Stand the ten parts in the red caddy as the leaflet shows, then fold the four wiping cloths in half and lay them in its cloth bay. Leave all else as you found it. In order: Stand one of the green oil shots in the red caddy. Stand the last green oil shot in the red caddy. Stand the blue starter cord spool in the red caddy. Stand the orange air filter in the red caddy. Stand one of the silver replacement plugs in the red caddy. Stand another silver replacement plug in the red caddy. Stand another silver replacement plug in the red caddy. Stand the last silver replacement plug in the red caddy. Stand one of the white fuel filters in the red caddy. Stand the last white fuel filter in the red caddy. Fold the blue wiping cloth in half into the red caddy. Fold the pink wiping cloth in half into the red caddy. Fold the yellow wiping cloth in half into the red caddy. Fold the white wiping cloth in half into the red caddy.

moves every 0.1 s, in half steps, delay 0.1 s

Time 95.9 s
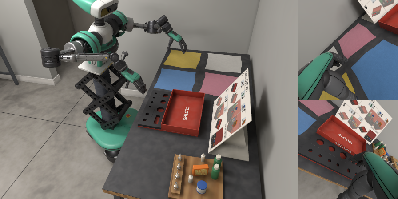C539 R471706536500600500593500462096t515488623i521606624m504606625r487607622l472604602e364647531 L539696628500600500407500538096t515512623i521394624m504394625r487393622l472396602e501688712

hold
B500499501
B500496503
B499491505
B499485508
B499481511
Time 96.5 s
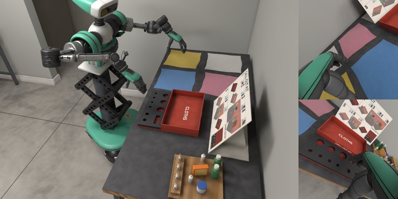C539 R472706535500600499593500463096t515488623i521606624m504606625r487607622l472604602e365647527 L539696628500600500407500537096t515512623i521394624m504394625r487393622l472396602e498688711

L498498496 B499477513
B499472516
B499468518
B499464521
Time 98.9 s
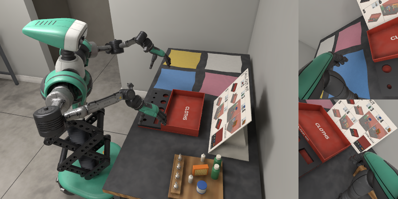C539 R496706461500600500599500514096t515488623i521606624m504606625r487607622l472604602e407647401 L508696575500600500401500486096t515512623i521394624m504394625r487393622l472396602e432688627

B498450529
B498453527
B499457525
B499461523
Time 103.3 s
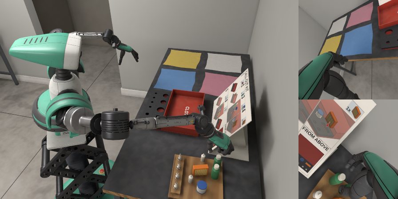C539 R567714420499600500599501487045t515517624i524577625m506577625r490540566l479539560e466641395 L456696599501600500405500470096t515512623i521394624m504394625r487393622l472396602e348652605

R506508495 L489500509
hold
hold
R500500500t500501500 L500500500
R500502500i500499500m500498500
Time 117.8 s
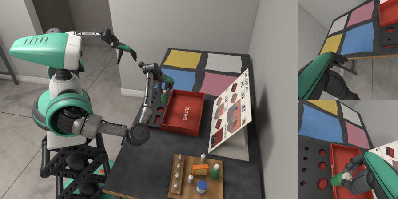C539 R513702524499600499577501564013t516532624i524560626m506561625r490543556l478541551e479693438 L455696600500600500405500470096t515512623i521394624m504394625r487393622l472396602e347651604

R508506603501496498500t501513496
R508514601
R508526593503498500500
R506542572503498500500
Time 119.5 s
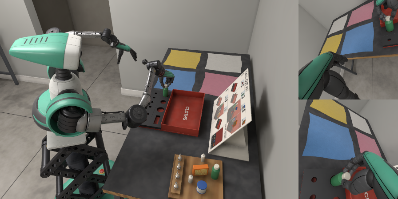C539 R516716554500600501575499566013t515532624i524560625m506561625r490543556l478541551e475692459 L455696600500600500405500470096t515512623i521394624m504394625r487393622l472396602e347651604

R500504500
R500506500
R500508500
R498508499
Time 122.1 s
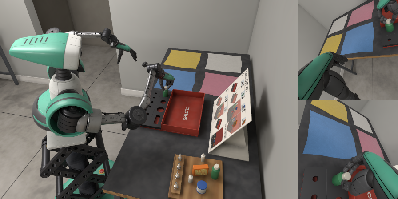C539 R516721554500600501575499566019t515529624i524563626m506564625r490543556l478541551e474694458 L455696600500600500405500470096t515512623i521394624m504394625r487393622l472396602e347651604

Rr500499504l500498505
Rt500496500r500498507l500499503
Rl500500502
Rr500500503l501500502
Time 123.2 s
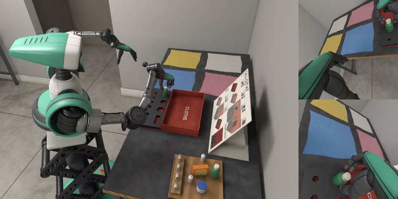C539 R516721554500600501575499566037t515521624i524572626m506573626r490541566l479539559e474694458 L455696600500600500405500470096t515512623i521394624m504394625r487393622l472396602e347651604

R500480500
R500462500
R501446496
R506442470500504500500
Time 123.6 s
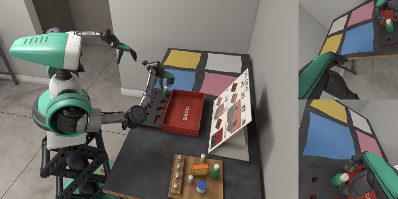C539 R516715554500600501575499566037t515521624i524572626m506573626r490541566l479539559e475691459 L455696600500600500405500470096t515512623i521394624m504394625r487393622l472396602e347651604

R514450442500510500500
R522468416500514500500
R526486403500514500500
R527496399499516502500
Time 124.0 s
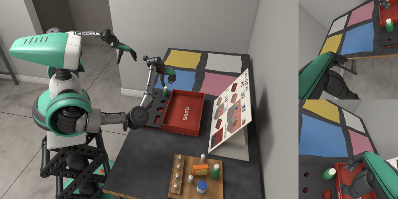C539 R520706538501600502580498560037t515521624i524572626m506573626r490541566l479539559e478692448 L455696600500600500405500470096t515512623i521394624m504394625r487393622l472396602e347651604

R525498398499516502500e508510422
R525498398499516502500e503506422
R525496398499516502500e499506424
R527496399499516502500
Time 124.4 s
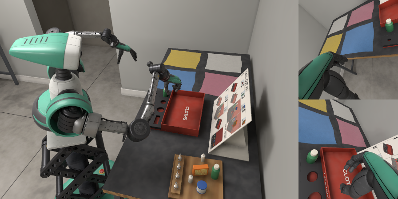C539 R525705519500600502586499551037t515521624i524572626m506573626r490541566l479539559e479694431 L455696600500600500405500470096t515512623i521394624m504394625r487393622l472396602e347651604

R527498399499516502500
R527496399497516500500
R524496400497518500500
R524494400500516500500
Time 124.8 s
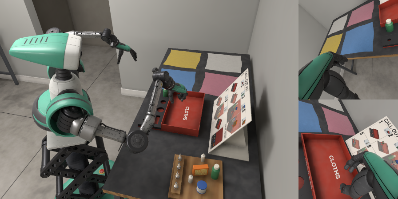C539 R530705498500600501592499540037t515521624i524572626m506573626r490541566l479539559e476695416 L455696600500600500405500470096t515512623i521394624m504394625r487393622l472396602e347651604

R527496399500516500500
R528498400499516502500
R528498400499516502500e478486438
R528498400500516500500
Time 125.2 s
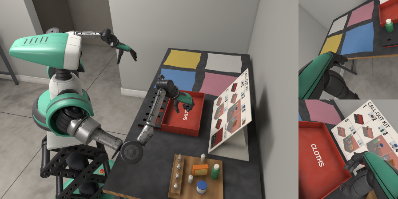C539 R536704476500600501596500529037t515521624i524572626m506573626r490541566l479539559e471694402 L455696600500600500405500470096t515512623i521394624m504394625r487393622l472396602e347651604

R531498400498518499500
R533502401498518499500
R536502403500518500500
R536504403499518502500
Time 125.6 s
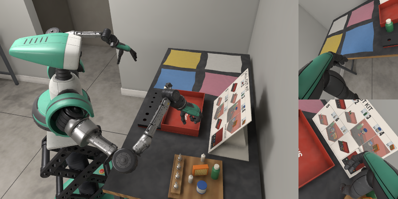C539 R542704455500600500599499516037t515521624i524572626m506573626r490541566l479539559e466692392 L455696600500600500405500470096t515512623i521394624m504394625r487393622l472396602e347651604

R539504403500518500500
R540504404500518500500
R540504404500518500500
R539506405498518499500
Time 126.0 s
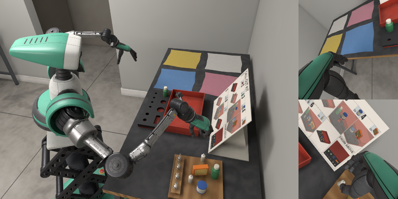C539 R551705434500600501600500503037t515521624i524572626m506573626r490541566l479539559e462689387 L455696600500600500405500470096t515512623i521394624m504394625r487393622l472396602e347651604

R539508405498518499500
R540510408500518500500
R538514414500518500500e499490494
R529530437498512499500e498496496
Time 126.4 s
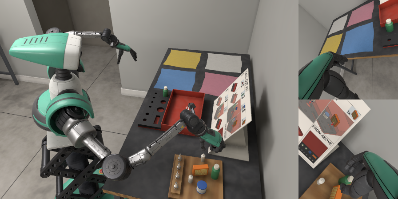C539 R559707414499600501600501490037t515521624i524572626m506573626r490541566l479539559e461687385 L455696600500600500405500470096t515512623i521394624m504394625r487393622l472396602e347651604

R520542465498506499500e495504497
R510540485e496508499
R505526496
R502510501
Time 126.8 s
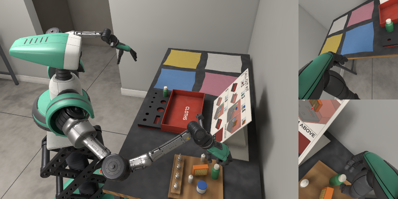C539 R563715407499600500599501486037t515521624i524572626m506573626r490541566l479539559e461688385 L455696600500600500405500470096t515512623i521394624m504394625r487393622l472396602e347651604

hold
hold
hold
R500502497
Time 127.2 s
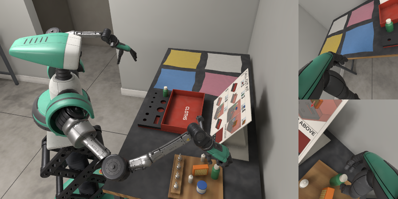C539 R563716407500600500599500486037t515521624i524572626m506573626r490541566l479539559e461689385 L455696600500600500405500470096t515512623i521394624m504394625r487393622l472396602e347651604

R501506496
R501510496
R502516497
R502518497
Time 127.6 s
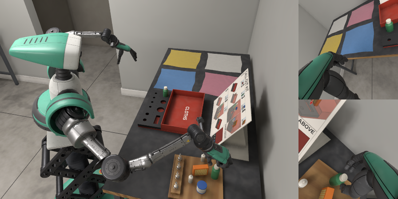C539 R563718406500600500599500486037t515521624i524572626m506573626r490541566l479539559e460689385 L455696600500600500405500470096t515512623i521394624m504394625r487393622l472396602e347651604

R501518498
R498514499
R498508499
R500502500
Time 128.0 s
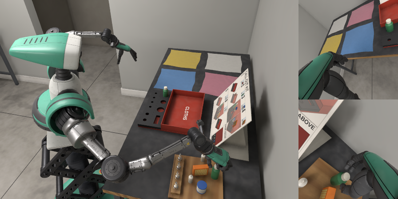C539 R563721406500600500599500486037t515521624i524572626m506573626r490541566l479539559e460690384 L455696600500600500405500470096t515512623i521394624m504394625r487393622l472396602e347651604

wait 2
R500500500t500503500i500496500m500496500
Rt500505500i500494500m500494500
Rt500505500m500494500
Rt500505500i499494500m500494500
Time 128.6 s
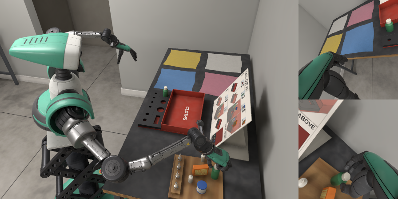C539 R563721406500600500599500486029t515524624i524568626m506569626r490541566l479539559e460690385 L455696600500600500405500470096t515512623i521394624m504394625r487393622l472396602e347651604

Rt500504500i500494500m500494500
Rt500504500i500494500m500494500
Rt500504500i500494500m500494500
Rt500504500i500494500m500494500
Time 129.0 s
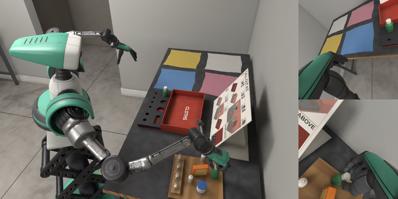C539 R563721406500600500599500486017t515529625i524561626m506561626r490541566l479539559e460690385 L455696600500600500405500470096t515512623i521394624m504394625r487393622l472396602e347651604

Rt500499500i500499500m500494500
Rt500504499i499497499m500498499
Rt501511497i499495498m500497497r500500499l500500499
Rt501514496m500497497r500500497l501500497
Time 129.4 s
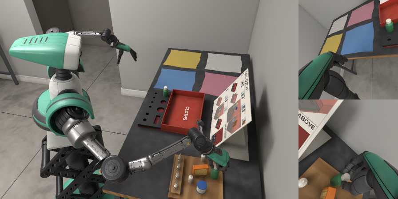C539 R563721406500600500599500486015t515528625i524559626m506558626r490541566l479539559e460690385 L455696600500600500405500470096t515512623i521394624m504394625r487393622l472396602e347651604

Ri499495498
Ri499494498m499494498r500500497
Rt501511497r500500497l501500498
Ri498493498l500500498
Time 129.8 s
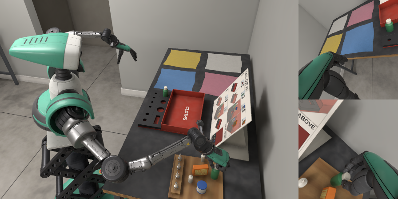C539 R563721406500600500599500486013t515531624i524559626m506559626r490541562l479539556e460690384 L455696600500600500405500470096t515512623i521394624m504394625r487393622l472396602e347651604

hold
Rt501512497r500500497l500500498
hold
R500498500r500501497l500501498
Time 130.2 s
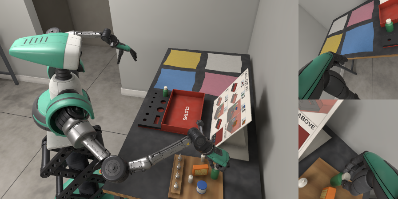C539 R563721406500600500599500486013t515530624i524559626m506559626r490540559l479539554e460690384 L455696600500600500405500470096t515512623i521394624m504394625r487393622l472396602e347651604

R500492500l500501498
R500480500i499492498
R500460500t501513496i499492497r499501499l500501499
R499442502m500494497
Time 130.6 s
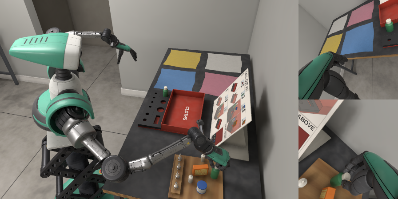C539 R563718406500600500599500486013t515531624i524559626m506558626r490541557l479540552e460689385 L455696600500600500405500470096t515512623i521394624m504394625r487393622l472396602e347651604

R495426507r500501499l500501499
R491418516498498499500t502514496r500501499
R478440546498492499500t502515496i498492498m500493497
R463470574500486500500i498492497
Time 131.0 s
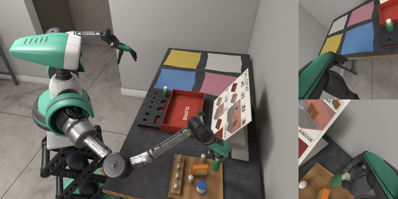C539 R562703409501600500599499487013t515531624i524559626m506558625r490542556l478541551e463686386 L455696600500600500405500470096t515512623i521394624m504394625r487393622l472396602e347651604

R456492591500482500500
R455496593500482500500i498491497
R455500593502482501500
R455498593502482501500e508506510
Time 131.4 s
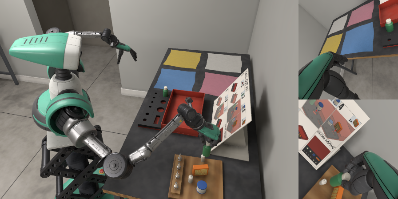C539 R553701428501600499600499499013t515531624i524559626m506558625r490543556l478541551e463688387 L455696600500600500405500470096t515512623i521394624m504394625r487393622l472396602e347651604

R456500594500482500500e511506515
R456498594500482500500
R458498595500482503500
R460498596502482501500
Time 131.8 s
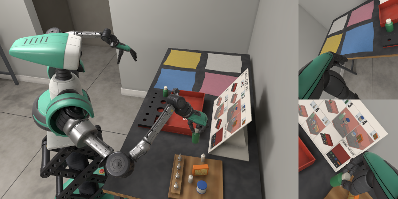C539 R544701448501600500599499513013t515531624i524559626m506558625r490543556l478541551e466690391 L455696600500600500405500470096t515512623i521394624m504394625r487393622l472396602e347651604

R460500596500482500500
R461500595500480500500
R462500596500480500500
R464500597500482500500
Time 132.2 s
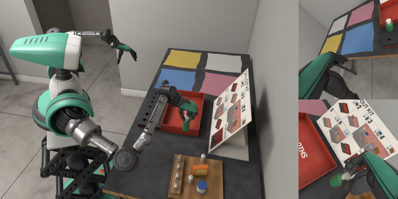C539 R535701468501600500596499526013t515531624i524559626m506558625r490543556l478541551e470693400 L455696600500600500405500470096t515512623i521394624m504394625r487393622l472396602e347651604

R466500598502482501500
R466500598502480501500e523500558
R467502596500480500500
R467500596500482500500
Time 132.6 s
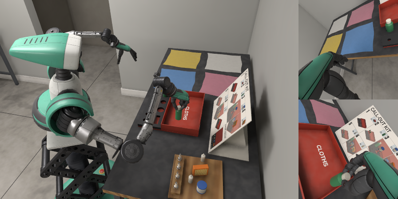C539 R528702489500600500592500539013t515531624i524559626m506558625r490543556l478541551e475694413 L455696600500600500405500470096t515512623i521394624m504394625r487393622l472396602e347651604

R467500599500482500500
R467502599500482500500
R467502596500482500500
R467500596503482500500
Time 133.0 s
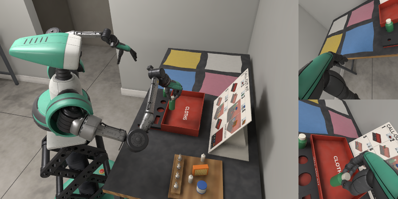C539 R521702513500600499585500553013t515531624i524559626m506558625r490543556l478541551e478694428 L455696600500600500405500470096t515512623i521394624m504394625r487393622l472396602e347651604

R466500598503480500500
R467504596500482500500
R471518587500484500500e499492558
R476536573501486498500
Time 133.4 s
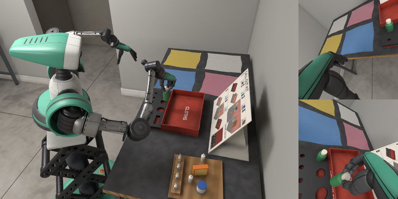C539 R515703531500600499578500562013t515531624i524559626m506558625r490543556l478541551e479692443 L455696600500600500405500470096t515512623i521394624m504394625r487393622l472396602e347651604

R486550541
R494554515
R498544499502498501500
R500528497
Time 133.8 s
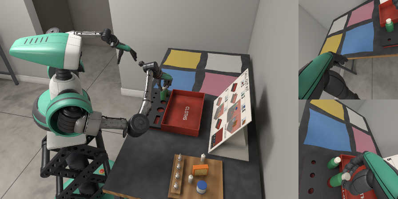C539 R512714539500600500575500567013t515531624i524559626m506558625r490543556l478541551e477696445 L455696600500600500405500470096t515512623i521394624m504394625r487393622l472396602e347651604

hold
hold
R500498500
hold
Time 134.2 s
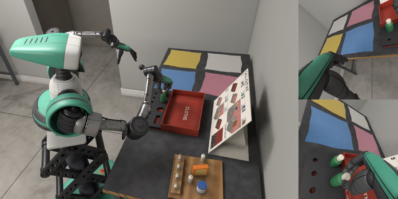C539 R512716539500600500574500567013t515531624i524559626m506558625r490543556l478541551e477697444 L455696600500600500405500470096t515512623i521394624m504394625r487393622l472396602e347651604

hold
R500502497502502497500
R500506497502502494500
R500504497502500494500
R498502499
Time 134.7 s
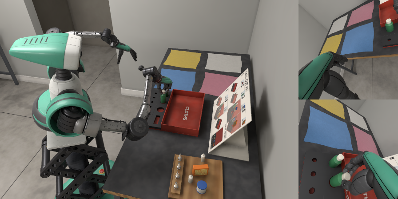C539 R512717538503600501575497566013t515531624i524559626m506558625r490543556l478541551e476698443 L455696600500600500405500470096t515512623i521394624m504394625r487393622l472396602e347651604

R498504499
R500506500
R500508500
R500508500
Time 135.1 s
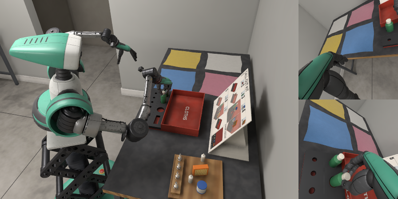C539 R512718538504600501575496567013t515531624i524559626m506558625r490543556l478541551e476699442 L455696600500600500405500470096t515512623i521394624m504394625r487393622l472396602e347651604

R500508500
R500508500
R500508500
R501508498
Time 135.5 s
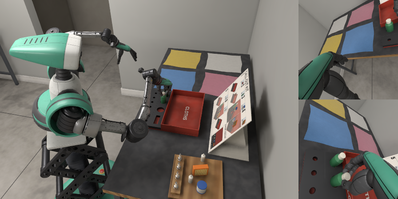C539 R512720538504600501575496567013t515531624i524559626m506558625r490543556l478541551e476700442 L455696600500600500405500470096t515512623i521394624m504394625r487393622l472396602e347651604

R498508499
R498508499
R500508500
R500498500
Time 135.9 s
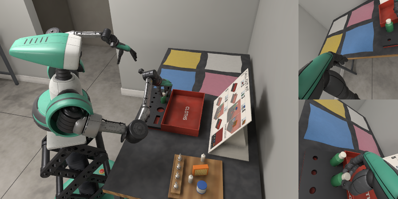C539 R512721538504600502575496566013t515531624i524559626m506558625r490543556l478541551e475700442 L455696600500600500405500470096t515512623i521394624m504394625r487393622l472396602e347651604

hold
hold
hold
hold
hold
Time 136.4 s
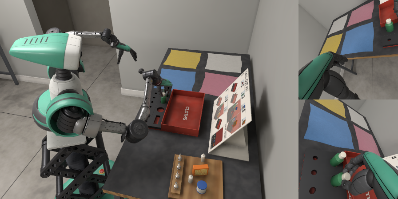C539 R512721538504600501575496567013t515531624i524559626m506558625r490543556l478541551e476700442 L455696600500600500405500470096t515512623i521394624m504394625r487393622l472396602e347651604

R500500500
R500502500t502511497i499493498m500495498
Rt501504499i500498499m500498499
Rt500499500i500501500m500501500
Rt500499500
Rt500498500i499502500m500502500
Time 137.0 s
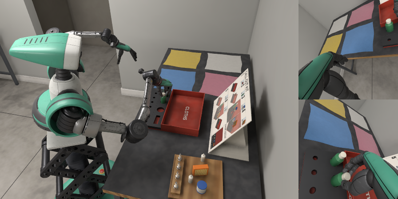C539 R512721538504600501575496567017t515529624i524561626m506560626r490543556l478541551e476700442 L455696600500600500405500470096t515512623i521394624m504394625r487393622l472396602e347651604

Rt500498500i500502500m500503500
Rt500494500i500507500m500508500r500499501l500499501
Rt500490500i500512500m500512500r500497503
Rt500493500r500498506l500499504
Rt500497500
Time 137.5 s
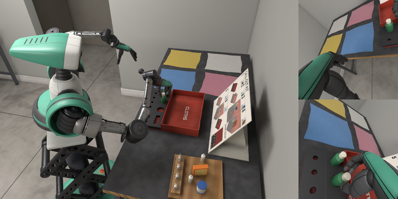C539 R512721538504600501575496567036t515520624i524572626m506571626r490540559l478540552e475700442 L455696600500600500405500470096t515512623i521394624m504394625r487393622l472396602e347651604

Ri500501500r500500503l501499506
Rr500500502
Rr500500502l501499504
Rr500500502
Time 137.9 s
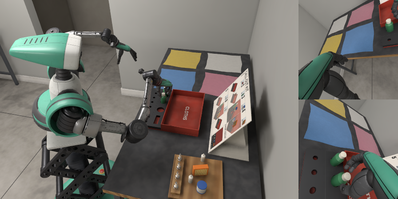C539 R512721538504600501575496567037t515520624i524573626m506573626r490540564l479539559e475700442 L455696600500600500405500470096t515512623i521394624m504394625r487393622l472396602e347651604

Rr500500502
Rr500500502
hold
R498498499
R498490499
R500480500
R500462500
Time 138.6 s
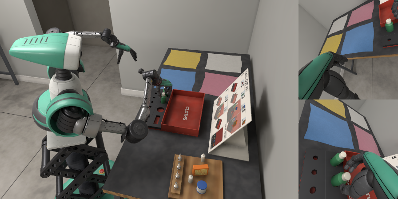C539 R512720538504600502575496566037t515520624i524573626m506573626r490540566l479539559e476700442 L455696600500600500405500470096t515512623i521394624m504394625r487393622l472396602e347651604

R501446496t500498500i500502500m500502500
R506442470500506500500t500493500i500508500m500508500
R512452440500510503500t500492500i500509500m500509500
R518472415500514503500
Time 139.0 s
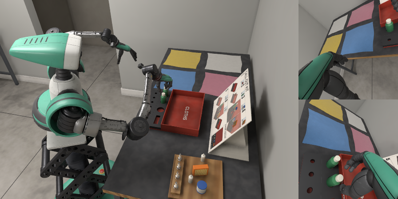C539 R513709534504600501576496564046t514517625i524577626m506578626r490540566l479539559e478696439 L455696600500600500405500470096t515512623i521394624m504394625r487393622l472396602e347651604

R520490402499516502500
R521500397499518502500
R522500398499518502500e492502421
R522500398499518502500
